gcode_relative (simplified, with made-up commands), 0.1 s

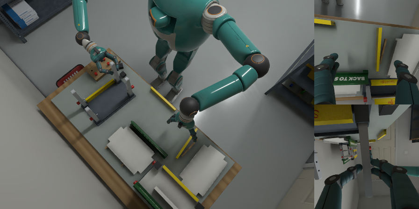R 500 11 140, 1 99 -14, -100 2 3, 19, tips 0 -18 144, 12 17 145, -12 18 146. L 483 464 122, 10 10 -99, -4 99 10, 126, tips 0 75 146, 12 -74 146, -12 -74 147. Base. Camera 736 526 1092, -25 -23 -94, -70 72 1

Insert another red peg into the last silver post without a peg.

T1 G91 G1 X-0.2 Y-11.6 Z1.8 A0.0 B0.0 C0.0 S21.7
T1 M100 (thumb) 0.0 -2.7 1.4
T1 M100 (index) 0.0 1.8 1.0
T1 M100 (middle) 0.0 1.8 0.1
